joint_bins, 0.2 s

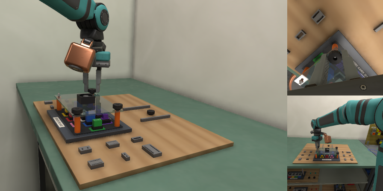R joints -54 5 102 0 73 155, 432 518 90, 0 0 -100, 98 -18 0, 26. Camera 411 -262 256, 24 94 -23, 97 -23 5

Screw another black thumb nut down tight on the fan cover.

128 128 128 128 128 128 81
